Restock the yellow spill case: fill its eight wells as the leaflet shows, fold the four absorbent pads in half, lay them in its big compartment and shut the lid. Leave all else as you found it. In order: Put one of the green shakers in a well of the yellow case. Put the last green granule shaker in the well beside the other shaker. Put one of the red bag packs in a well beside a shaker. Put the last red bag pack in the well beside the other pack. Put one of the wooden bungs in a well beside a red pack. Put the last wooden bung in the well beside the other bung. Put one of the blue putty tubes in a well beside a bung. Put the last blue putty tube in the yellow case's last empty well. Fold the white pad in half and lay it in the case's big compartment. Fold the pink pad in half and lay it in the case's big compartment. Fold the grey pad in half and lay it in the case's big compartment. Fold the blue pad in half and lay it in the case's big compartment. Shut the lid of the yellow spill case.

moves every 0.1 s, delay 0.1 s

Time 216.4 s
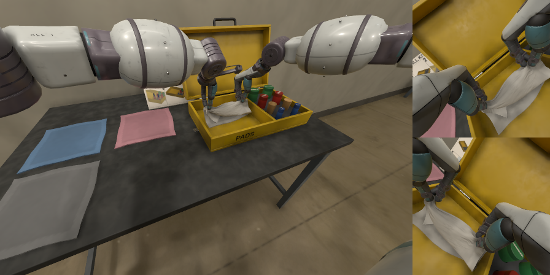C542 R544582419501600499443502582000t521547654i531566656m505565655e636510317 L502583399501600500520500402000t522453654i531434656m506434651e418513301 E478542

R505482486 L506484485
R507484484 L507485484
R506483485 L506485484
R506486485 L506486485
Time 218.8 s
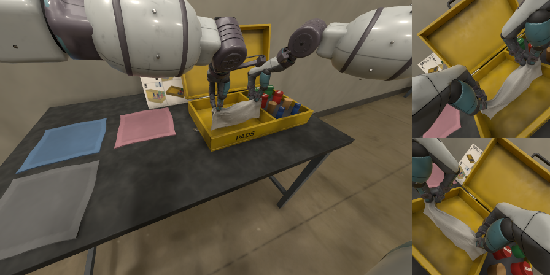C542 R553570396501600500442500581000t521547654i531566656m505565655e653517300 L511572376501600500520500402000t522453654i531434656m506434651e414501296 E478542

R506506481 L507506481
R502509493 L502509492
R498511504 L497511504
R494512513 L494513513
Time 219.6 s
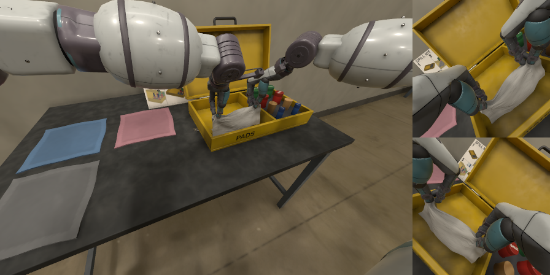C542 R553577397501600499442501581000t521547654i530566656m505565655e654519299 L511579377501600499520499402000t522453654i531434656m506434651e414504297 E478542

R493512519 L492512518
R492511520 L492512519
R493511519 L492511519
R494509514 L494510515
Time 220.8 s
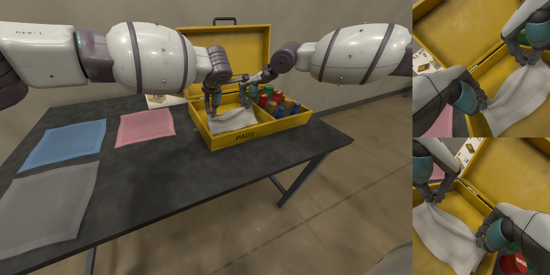C542 R548585408501600500442501581000t521547654i530566656m505565655e645514309 L506586388501600500520500402000t522453654i531434656m506434651e415511299 E478542

R494510513 L495510513
R493513517 L493513517
R493514519 L492515519
R493514519 L492514519e504508503
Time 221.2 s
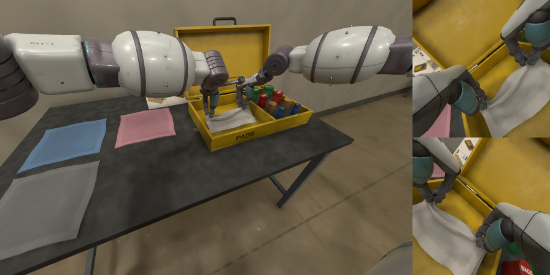C542 R545589414501600499442501581000t521547654i530566656m505565655e641513313 L504591394501600499520499402000t522453654i531434656m506434651e416514300 E478542

R493512517 L493512517
R494510515 L493509515
R494508515 L494508514
R494508514 L494508514
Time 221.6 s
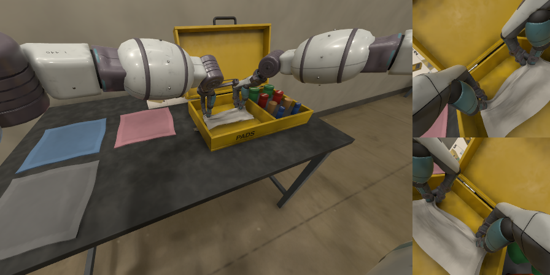C542 R542593421501600499442501581000t521547654i530566656m505565655e634512319 L500595401501600499520499402000t522453654i531434656m506434651e418517301 E478542

R494507513 L495508513
R496506512501500500500 L495506512
R497503509 L496504509
R498502506 L497501506
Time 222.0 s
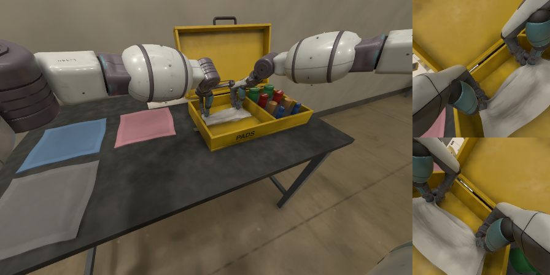C542 R540596426501600500442501581000t521547654i530566656m505565655e629512323 L498598406501600499520499402000t522453654i531434656m506434651e419521302 E478542

hold
hold
L500501500
hold
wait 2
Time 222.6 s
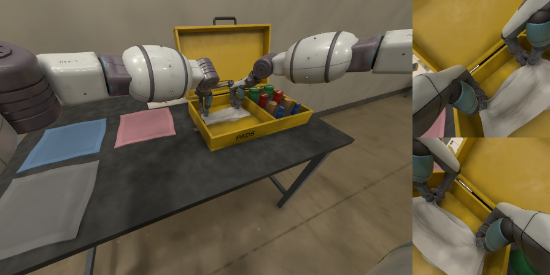C542 R540596427501600500442500581000t521547654i530566656m505565655e628512324 L498598407501600500520500402000t522453654i531434656m506434651e419522303 E478542

R501497499 L501497499
R501492497 L501492497e500492499
R502486495e507500494 L502486495e499488497
R503482493 L503482492e497488497
R504480490 L505481490e497489497
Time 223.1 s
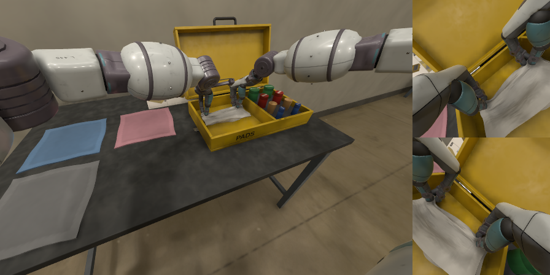C542 R540594426501600500442500581000t521547654i530566656m505565655e630512323 L498595406501600500520500402000t522453654i531434656m506434651e419519302 E478542

R504477489 L505478489e497484496
R505475485 L506475485
R507474482 L508474481
R508471481 L508471481
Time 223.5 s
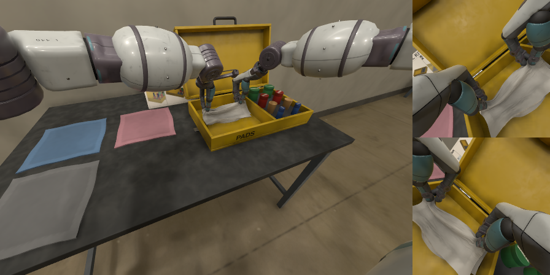C542 R542584421501600500442500581000t521547654i530566656m505565655e635510318 L500586401501600500520500402000t522453654i531434656m506434651e417513301 E478542

R508472480 L508472480
R508474479 L508474479e498480494
R509476477 L510476477e499480494
R511479474 L511479474e499481494
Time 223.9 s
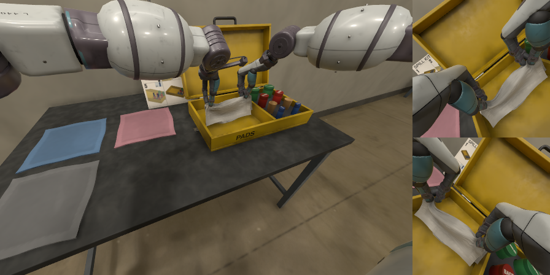C542 R546573413501600501442500581000t521547654i530566656m505565655e642510311 L504575393501600500520500402000t522453654i531434656m506434651e416506298 E478542

R512482471 L513482471
R512486470 L512486470
R512490471 L512490470
R512495472 L511495472e500489496
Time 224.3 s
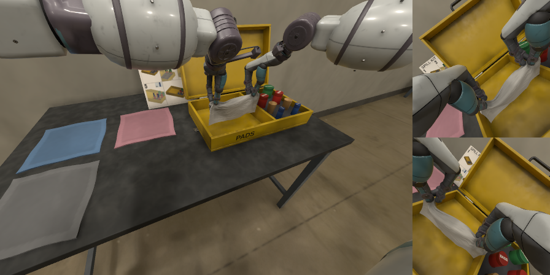C542 R551565401500600501442500581000t521547654i530566656m505565655e650514303 L509567381501600501520500402000t522453654i531434656m506434651e414500296 E478542

R511499473 L511499473
R510502476 L510503477
R508505482 L508506482
R503509493 L503510492
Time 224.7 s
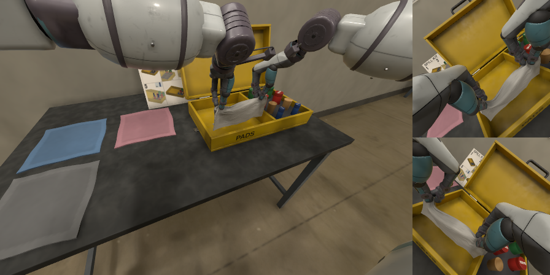C542 R555564390501600501442500581000t521547654i530566656m505565655e657521295 L513566370501600500520500402000t522453654i531434656m506434651e414496294 E478542

R499513502 L499513502
R495514511 L495513511e502506503
R493513516 L493512517e500506502
R492511519 L492510519
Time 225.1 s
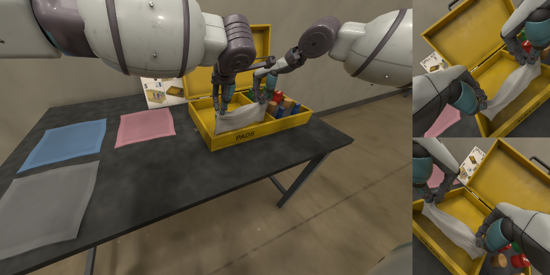C542 R556569390501600500442500581000t521547654i530566656m505565655e658522294 L514571370500600500520500402000t522453654i531434656m506434651e414499295 E478542

R492511520 L492511519
R492512520 L491512521
R492514520 L491514521
R492516522 L491515522e502510504
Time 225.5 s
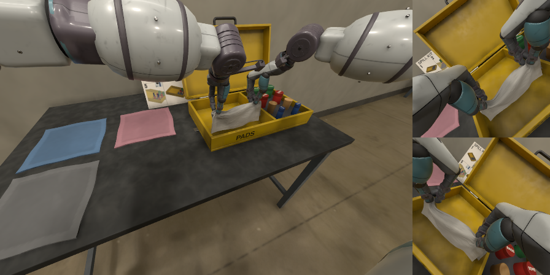C542 R552573398501600500442501581000t521547654i530566656m505565655e652517301 L510575378501600499520499402000t522453654i531434656m506434651e414503297 E478542

R491516522e486495517 L491516522e502510503
R491516521 L491516521e502511504
R492517521 L491517520
R492516521 L492517520
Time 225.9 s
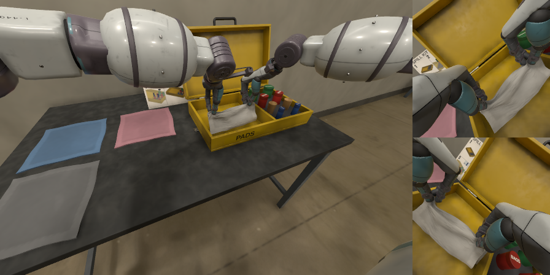C542 R548580407501600499442501581000t521547654i530566656m505565655e646514308 L506582387500600499520499402000t522453654i531434656m506434651e415508298 E478542

R492518519 L492518520
R492518519 L492518520
R493517519 L492518519e504512504
R493516517 L492515517e503510503
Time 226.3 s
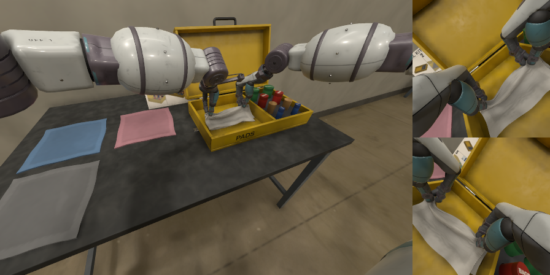C542 R545588415501600499442501581000t521547654i530566656m505565655e639512315 L503589395501600499520499402000t522453654i531434656m506434651e416514300 E478542

R494514515 L493513515e504507503
R494512514 L494512514e504508503
R495510514 L495509514
R495508512 L495509512
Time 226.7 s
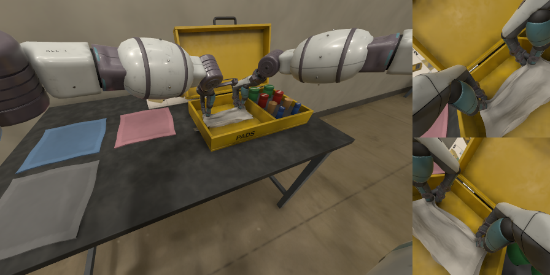C542 R542593422501600499442501581000t521547654i530566656m505565655e633512320 L500595402501600499520499402000t522453654i531434656m506434651e418517302 E478542

R496507511 L495507511
R496504509 L496505509
R497503506 L498503506
hold
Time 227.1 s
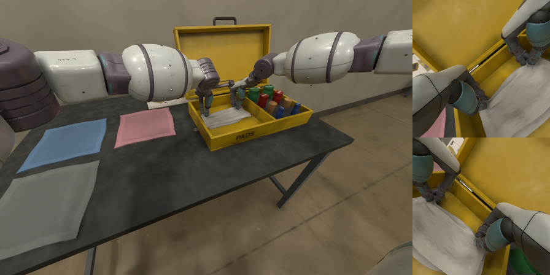C542 R540596427501600500442501581000t521547654i530566656m505565655e629512324 L498598407501600499520499402000t522453654i531434656m506434651e419521303 E478542

hold
R501501501
hold
Rm502489494 L499501501i497528487
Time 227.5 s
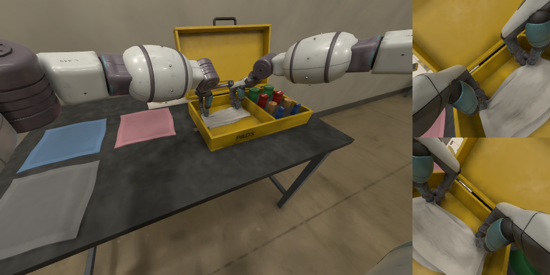C542 R540597427501600500442500581000t521547654i530566656m505565655e628512324 L498598407501600500520500402000t522453654i531434656m506434651e420521303 E478542

R500500500t504527489i498484492m501495496 Lt502474489i498518493m500499500
Rt502505496i499504499m501507499 L500500500t500495497i499498499m500491502
R500499500t501490499i500514500m500514500 L500499500t499510500i499488499m499486503
Rt501487500i501514500m500515500 Lt499513500i498485500m499487503
